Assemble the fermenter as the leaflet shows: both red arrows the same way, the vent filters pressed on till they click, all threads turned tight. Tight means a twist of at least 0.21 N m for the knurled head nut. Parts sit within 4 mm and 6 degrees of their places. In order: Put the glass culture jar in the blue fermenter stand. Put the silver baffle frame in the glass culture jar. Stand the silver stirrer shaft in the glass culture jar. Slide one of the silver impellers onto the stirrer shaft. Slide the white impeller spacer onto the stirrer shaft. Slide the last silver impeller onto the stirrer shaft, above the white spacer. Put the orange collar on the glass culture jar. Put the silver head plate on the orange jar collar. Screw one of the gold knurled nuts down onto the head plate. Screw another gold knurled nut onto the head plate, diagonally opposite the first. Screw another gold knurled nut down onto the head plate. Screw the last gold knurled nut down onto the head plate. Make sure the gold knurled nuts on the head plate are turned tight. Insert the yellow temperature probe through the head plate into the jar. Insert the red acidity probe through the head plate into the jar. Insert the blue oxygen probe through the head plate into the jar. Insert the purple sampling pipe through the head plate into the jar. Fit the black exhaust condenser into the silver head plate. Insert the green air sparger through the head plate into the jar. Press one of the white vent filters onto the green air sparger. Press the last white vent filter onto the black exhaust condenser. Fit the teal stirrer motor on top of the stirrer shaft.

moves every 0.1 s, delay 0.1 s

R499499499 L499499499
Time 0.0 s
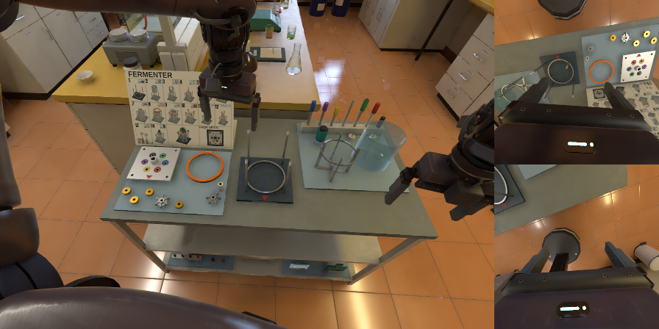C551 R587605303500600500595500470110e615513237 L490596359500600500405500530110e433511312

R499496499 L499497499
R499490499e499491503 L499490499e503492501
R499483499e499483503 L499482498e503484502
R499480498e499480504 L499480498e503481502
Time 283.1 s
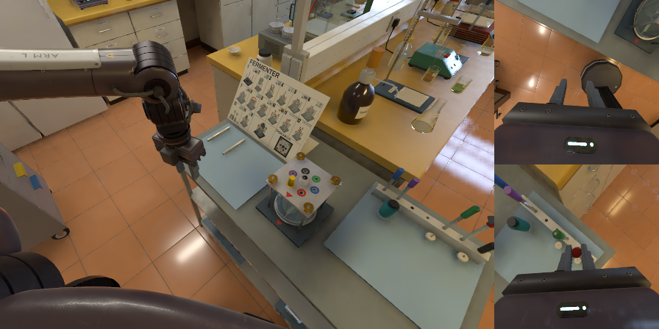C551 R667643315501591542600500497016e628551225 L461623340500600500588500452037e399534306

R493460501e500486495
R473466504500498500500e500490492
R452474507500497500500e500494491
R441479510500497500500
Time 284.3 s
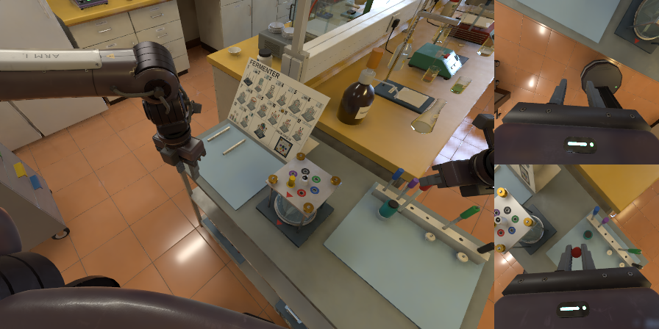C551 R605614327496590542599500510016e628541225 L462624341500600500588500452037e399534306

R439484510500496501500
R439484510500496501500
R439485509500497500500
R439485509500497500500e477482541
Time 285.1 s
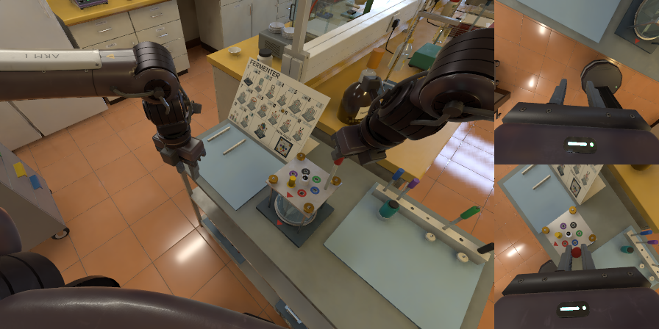C551 R551601337492591541598500521016e613527257 L462624340500600500588500452037e400534306

R471508504501498501500e482502520
R487515501
R498516499
R502510498500500500500
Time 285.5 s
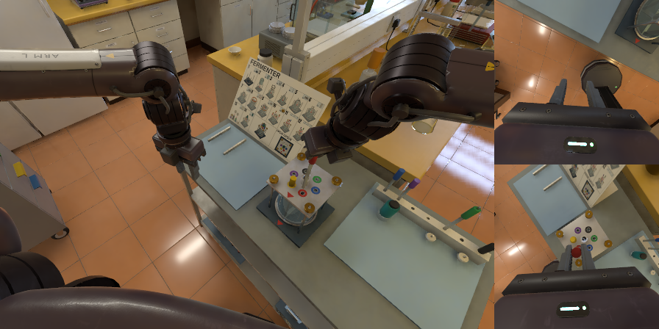C551 R540605339490590541597500523016e605526266 L462624340500600500588500452037e400534306

hold
hold
hold
hold
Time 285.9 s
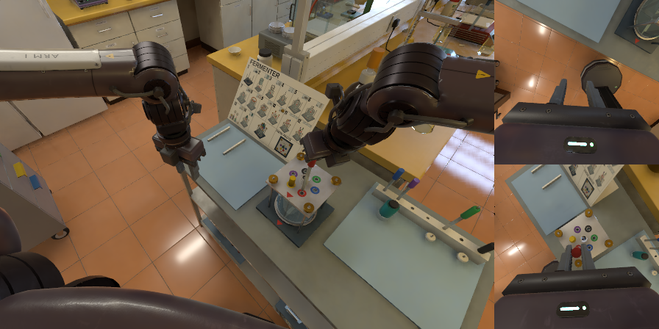C551 R540606339490591541597500523016e604528267 L462624340500600500588500452037e400534306

hold
R502500498
R503500498
hold
hold
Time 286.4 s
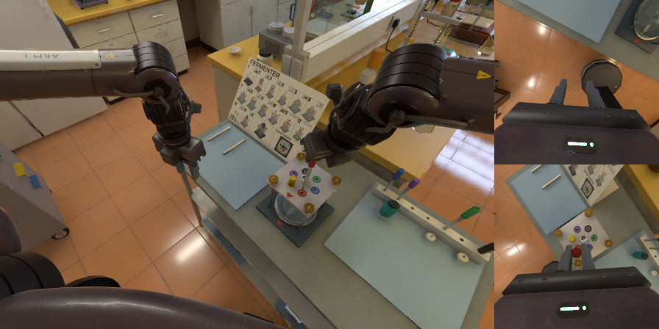C551 R540606339490591541597500523016e605528266 L462624340500600500588500452037e400534306

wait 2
R501502498
R501504498
R501505498
R500504498
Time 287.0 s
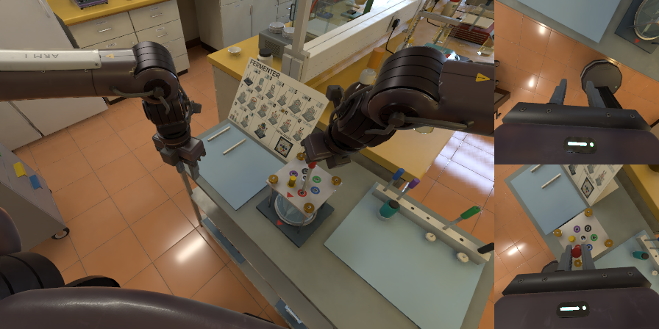C551 R540608339490591541597500523016e605529267 L462624340500600500588500452037e400534306

R500504498
R501504498
R501504498
R501505499
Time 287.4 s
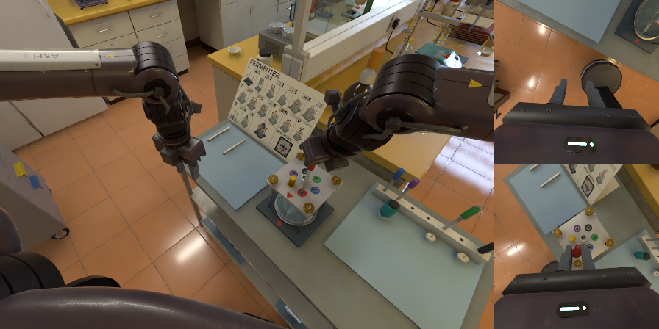C551 R540610339490591541597500523016e605530267 L462624340500600500588500452037e400534306

R501505499
R501503498
R500501498
hold
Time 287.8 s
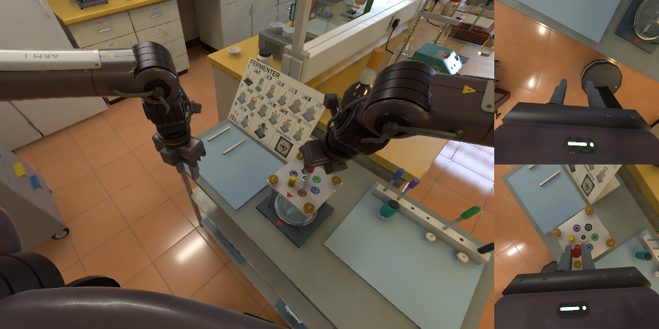C551 R540612339490591541597500523016e605531267 L462624340500600500588500452037e400534306

hold
R501507499
R501516499
R501521498e498509505
